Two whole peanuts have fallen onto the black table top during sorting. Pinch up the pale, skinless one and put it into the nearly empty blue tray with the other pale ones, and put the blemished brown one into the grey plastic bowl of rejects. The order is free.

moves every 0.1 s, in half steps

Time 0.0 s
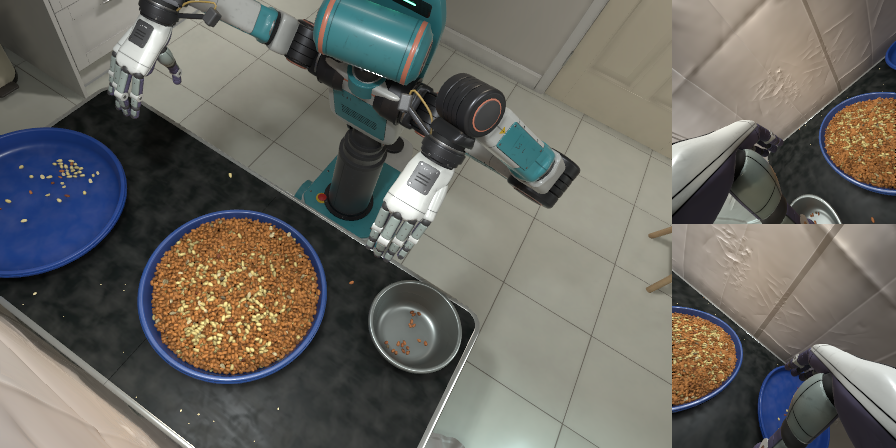C559 R438665410500600500446500416093t515490622i521603619m504605623r487605619l472601598e432663497 L545658347500600500554500584093t515510622i521397619m504395623r487394619l472398598e621662381

hold
L501498502m500501500
Li498500500m500515501r500508502l500502501
R501498502 Li496500500m500539494r500536501l501519507
L500500500i495500500m501557477r501558485l504543503
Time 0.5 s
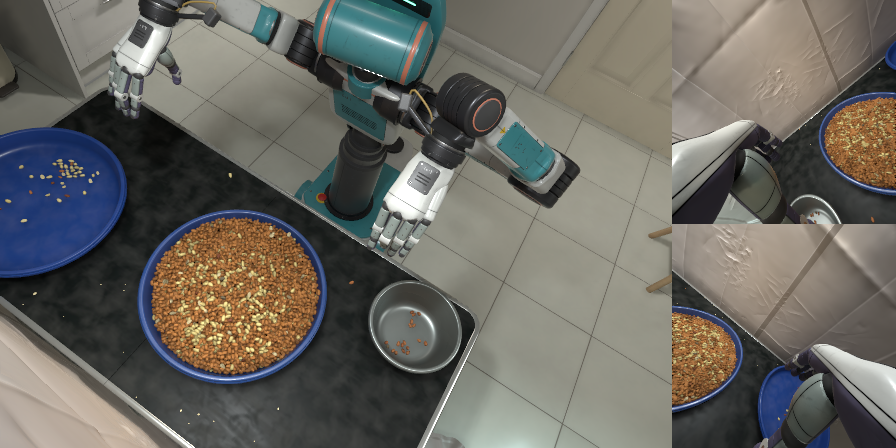C559 R438665410500600500446500416093t515490622i521603619m504605623r487605619l472601598e432663497 L545658347500600500554500584085t515510622i518397619m504424621r487419622l472411604e621662381

Lm502550466r503559464l509560482
Lm502528471r504537463l509547467
Lr503515473
Lm501503494r501502490l502505488
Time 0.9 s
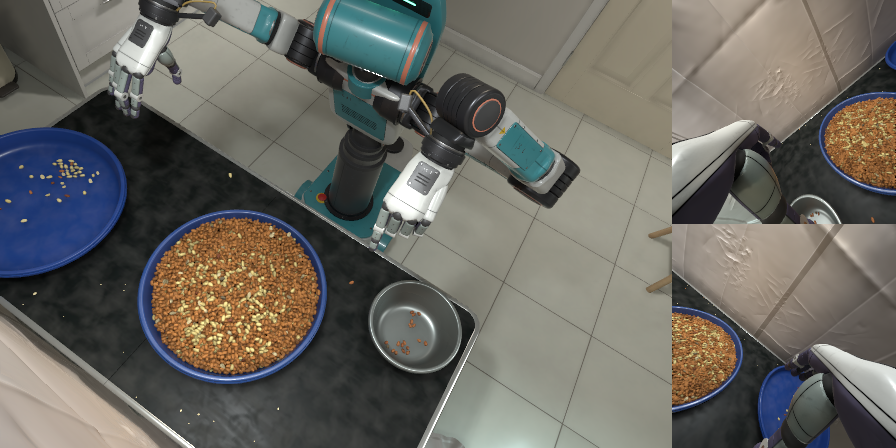C559 R438665410500600500446500416093t515490622i521603619m504605623r487605619l472601598e432663497 L545658347500600500554500584065t515510622i516397619m506463588r491468582l481467575e621662381

Lm500501498r500501495l502502494
L501508502500496500500t500496500i500503501r500501497l501501497
L500522506500492500500t500492500i499506502
L501540508500486500500t500490500i499509503
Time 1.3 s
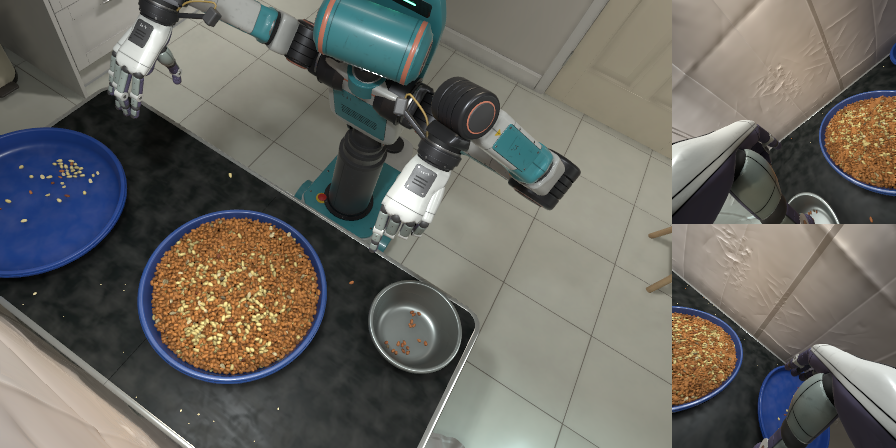C559 R438665410500600500446500416093t515490622i521603619m504605623r487605619l472601598e432663497 L545662347500600500550500586057t515504622i515401620m506464587r491469579l481468571e622663380

L502554510500480500500t500490499i499510502
L501572514500474500500t500491496i500510497
L502590516500468500500t500489489i500510491e521524498
L501598519500464500500t500490487i501510486
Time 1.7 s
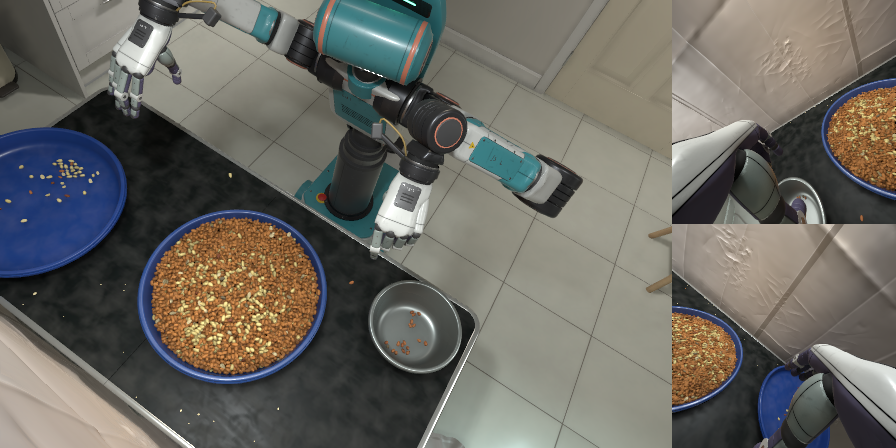C559 R438665410500600500446500416093t515490622i521603619m504605623r487605619l472601598e432663497 L545680350500600500530500595036t515490615i515415616m506464587r491469579l481468571e626668380

L501598519500464500500t501490489i502510487
L501598519500464500500t501491493i502510492
L501598519500464500500t501491495i501510497
L501598519502464499500t501490497i501509499e489518487
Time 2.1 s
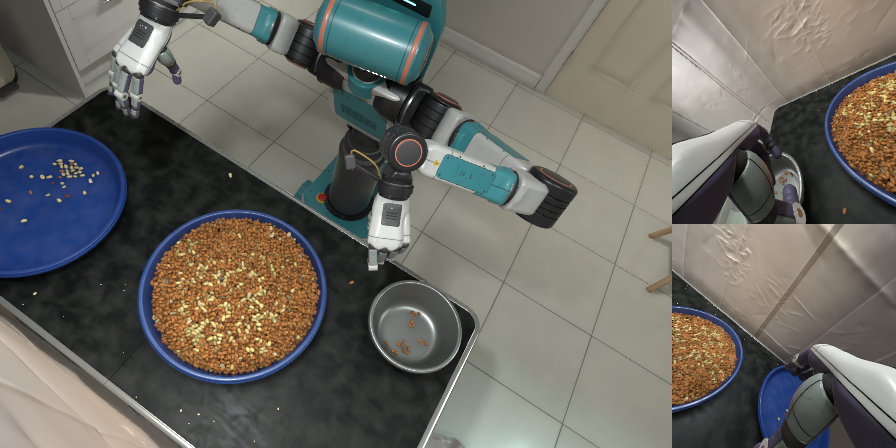C559 R438665410500600500446500416093t515490622i521603619m504605623r487605619l472601598e432663497 L545702355500600500503500600017t517478605i517428605m506464587r491469579l481468571e627674377

L501598519502466499500t501490499i500505500e487514488
L501598519500466500500t501496500i501505500e479518485
L500600517500464500500e470524479
L500598517500464500500t500500499e469514482
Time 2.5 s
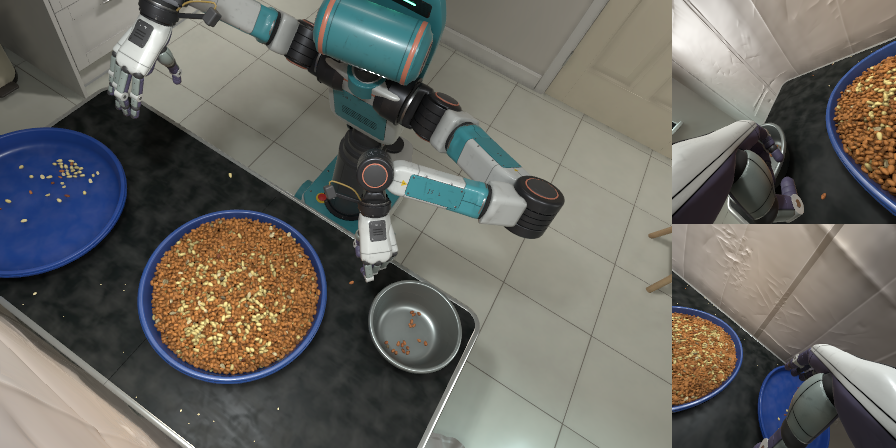C559 R438665410500600500446500416093t515490622i521603619m504605623r487605619l472601598e432663497 L545725358500600500476500597009t518472604i518434605m506464587r491469579l481468571e622678374

L502598516501464502500t500499500e463502487
L501588513500468500500t500499500e461498487
L502574510500472500500t500497499i500506498m500500498r500500498l501500499e461504487
L500556506500480500500t500499500i500501500m500499500r500500499l501500500e474510489
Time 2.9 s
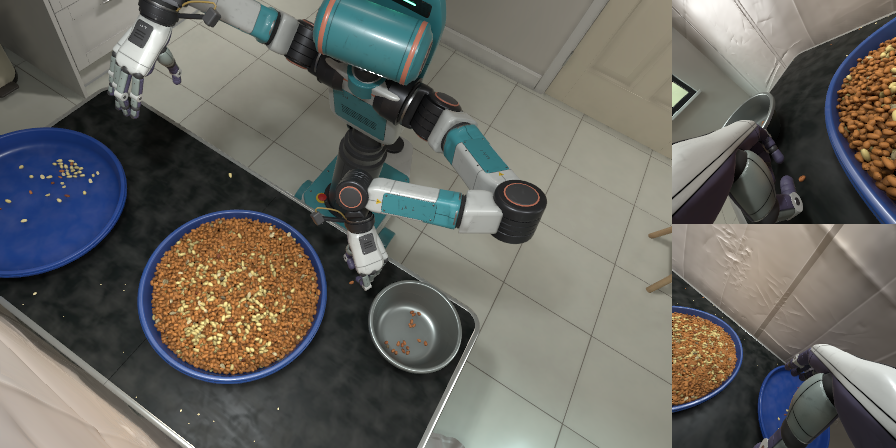C559 R438665410500600500446500416093t515490622i521603619m504605623r487605619l472601598e432663497 L546743361500600500454500589005t518470604i518437604m506464586r491469578l482468570e614679371

L500536504500486500500i500499500m500500501
L501520502500492500500m500500501
R500500500 L500506500
hold
hold
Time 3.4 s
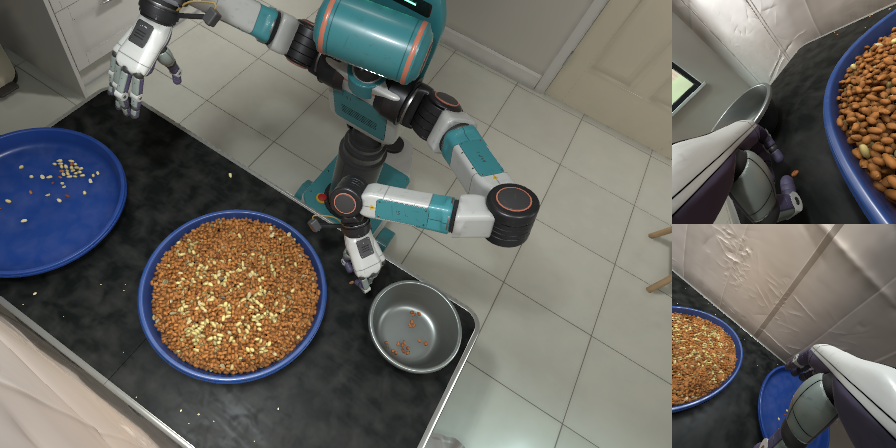C559 R438665410500600500446500416093t515490622i521603619m504605623r487605619l472601598e432663497 L546747361500600500450500587006t518470604i518435605m506464587r491469578l482468571e611681369

hold
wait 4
L501510497
L500524494
L500528496
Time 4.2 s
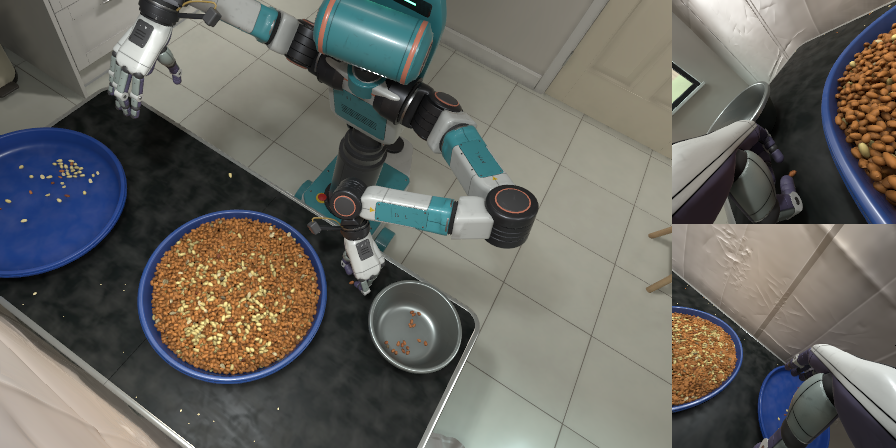C559 R438665410500600500446500416093t515490622i521603619m504605623r487605619l472601598e432663497 L546750361500600500450500587006t518470604i518435605m506464587r491469578l482468571e611682369

L499522498
L500516500
L500510500
L500506500
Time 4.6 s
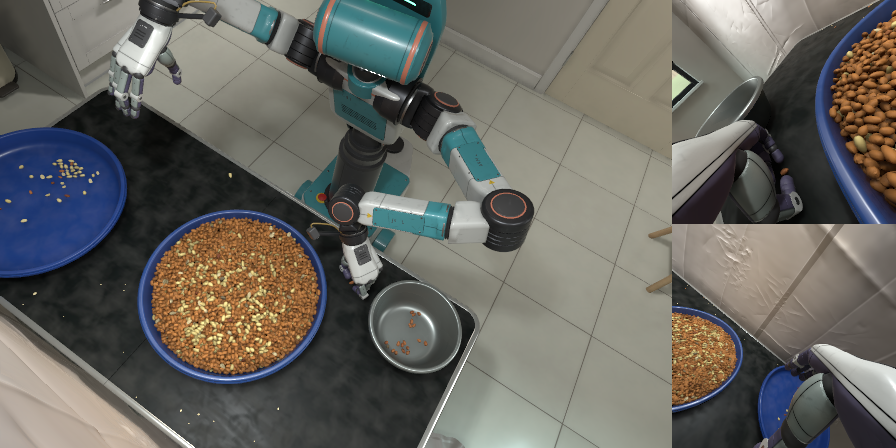C559 R438665410500600500446500416093t515490622i521603619m504605623r487605619l472601598e432663497 L545754360500600500450500587006t518470604i518435605m506464587r491469578l482468571e610684368

hold
hold
L501498502t500498500i500501501
Lt500495500i500504500
hold
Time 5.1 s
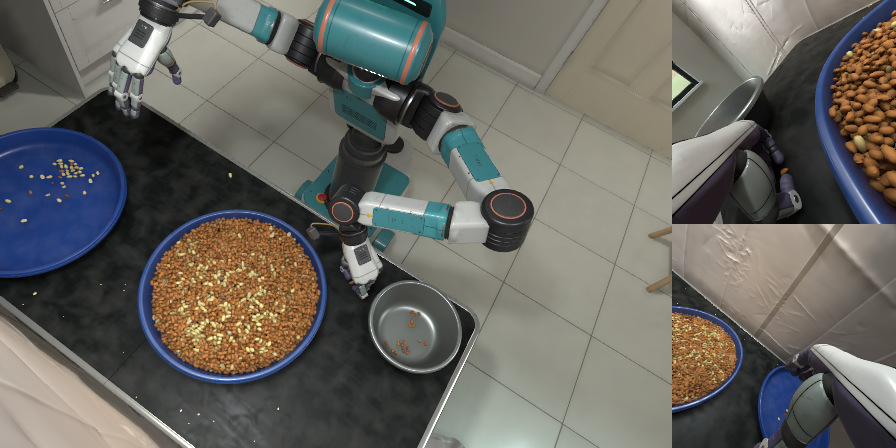C559 R438665410500600500446500416093t515490622i521603619m504605623r487605619l472601598e432663497 L545754360500600500450500587002t518467604i518437605m506464587r491469578l482468571e610684368

Lt500496500i501505499
L500498500i501505499
Li501505499
Lt500498500i500505499
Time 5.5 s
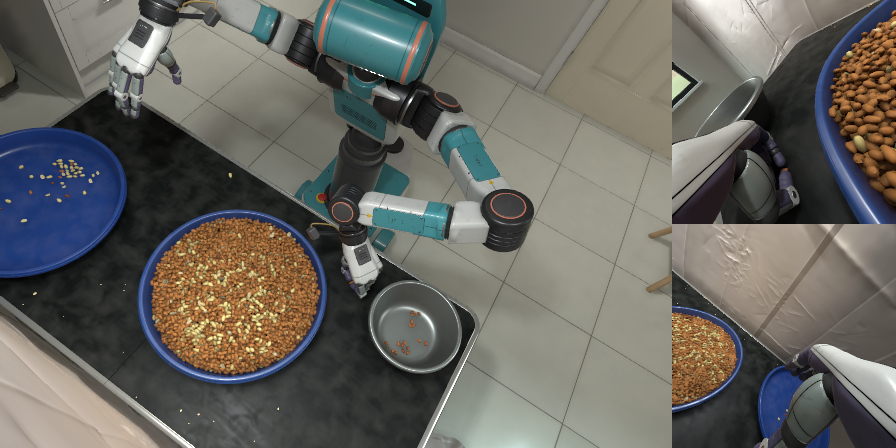C559 R438665410500600500446500416093t515490622i521603619m504605623r487605619l472601598e432663497 L545754360500600500450500587000t518464604i519443604m506464587r491469578l482468571e610684368

Lt500497500i501505499
Lt500496500
Lt500496499i500502499
Lt500500499
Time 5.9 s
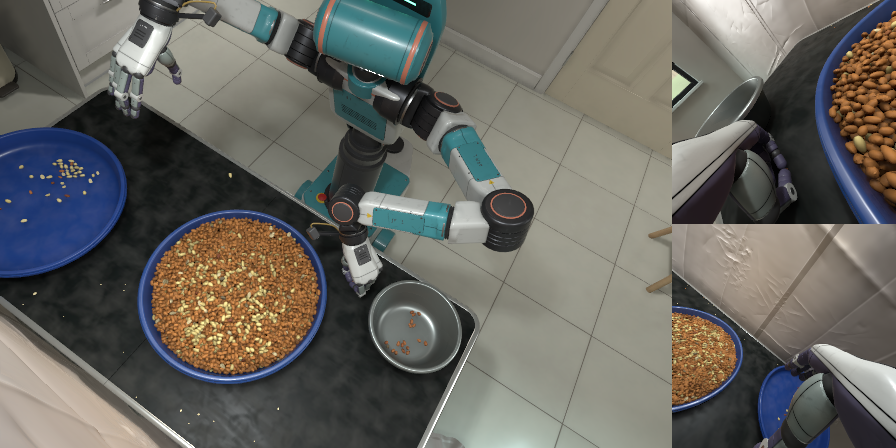C559 R438665410500600500446500416093t515490622i521603619m504605623r487605619l472601598e432663497 L545754360500600500450500587000t517461605i520446603m506464587r491469578l482468571e610684368

Li500502498m500501498r500500498l501500499
Lm500501497r500501497l501500498
Lt500499499m500501496r500501496l501500497
hold
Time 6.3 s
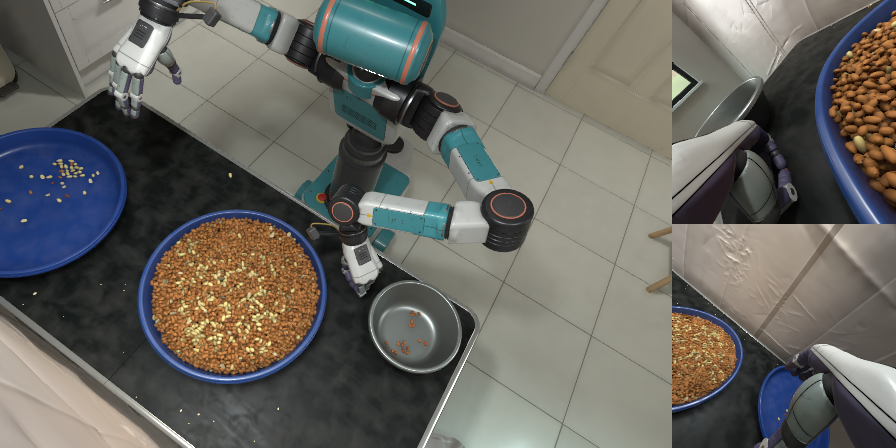C559 R438665410500600500446500416093t515490622i521603619m504605623r487605619l472601598e432663497 L545754360500600500450500587000t518462604i520447602m506465583r492469575l482468568e610684368

hold
Lr500500498
L501498502m500501499
hold
L500496500
hold
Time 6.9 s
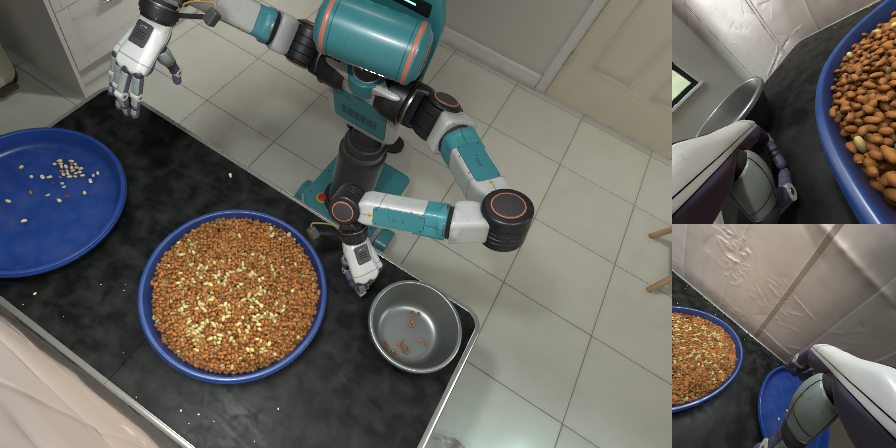C559 R438665410500600500446500416093t515490622i521603619m504605623r487605619l472601598e432663497 L545753360500600500450500587000t518462604i520447602m506466582r492469574l482468567e610684368

L500496500
hold
L501492502
L501488502
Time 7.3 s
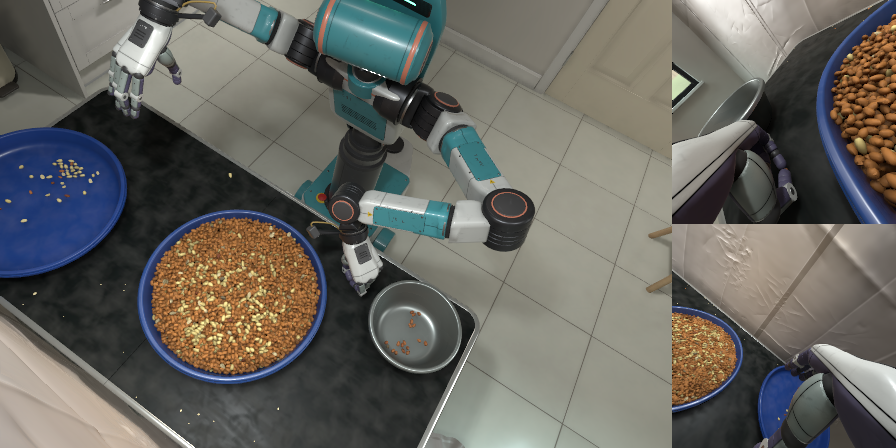C559 R438665410500600500446500416093t515490622i521603619m504605623r487605619l472601598e432663497 L545752360500600500450500587000t518462604i520447602m506466582r492469574l482468567e610684369

L500480500
L500474500
L500466500e506480504
L503464501e503480507
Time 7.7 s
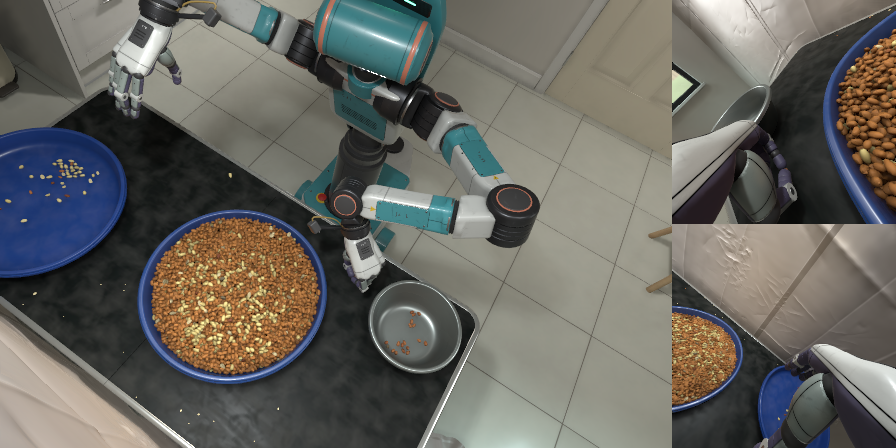C559 R438665410500600500446500416093t515490622i521603619m504605623r487605619l472601598e432663497 L545746360500600500450500587000t518462604i520447602m506466582r492469574l482468567e611681369

L501476502e506486504
hold
hold
hold
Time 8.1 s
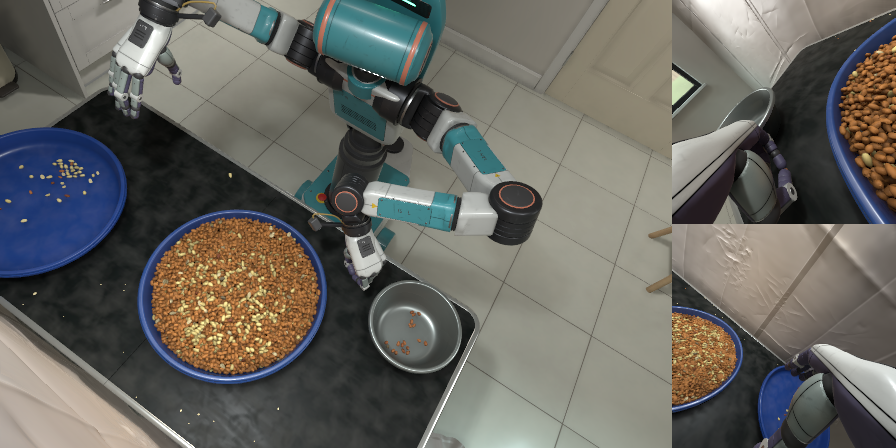C559 R438665410500600500446500416093t515490622i521603619m504605623r487605619l472601598e432663497 L545744360500600500450500587000t518462604i520447602m506466582r492469574l482468567e612679370

L507480495
L514458486
L530442473
L546438458
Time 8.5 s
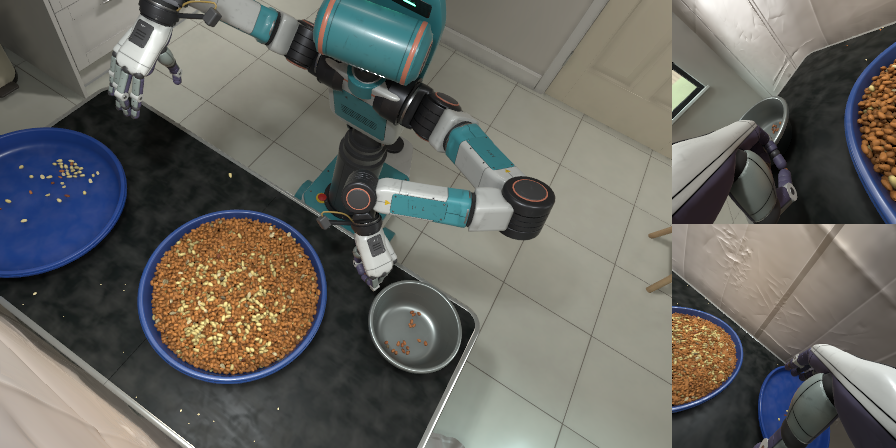C559 R439665410500600500446500416093t515490622i521603619m504605623r487605619l472601598e432663497 L551735356500600500450500587000t518462604i520447602m506466582r492469574l482468567e618678372

R500500500 L560456444
R500500500 L566476438e568512527
L570492436
L570504436
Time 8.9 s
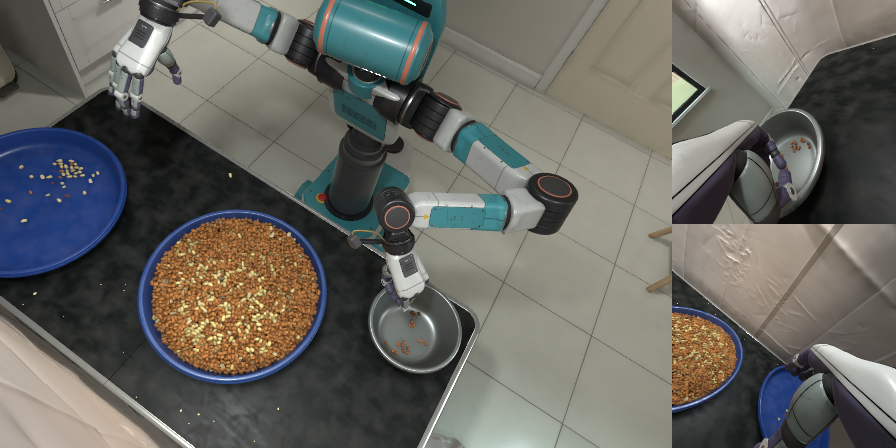C559 R438665410500600500446500416093t515490622i521603619m504605623r487605619l472601598e432663497 L565730342500600500450500587000t518462604i520447602m506466582r492469574l482468567e632681378

L565530440
L558550450498498501500
L540560465
L522562481e511520506
